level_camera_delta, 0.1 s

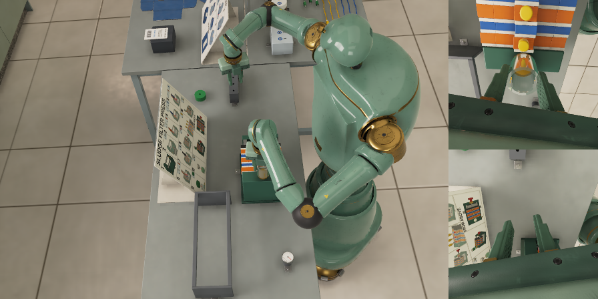R -54 1346 1288, 1 100 1, 96 -2 27, 32. L 35 1369 887, 0 100 0, 99 0 -16, 42. Base. Camera 1584, -6 81 58, 100 7 0

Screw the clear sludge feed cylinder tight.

R500500500 L499498501500500501490 B500500500
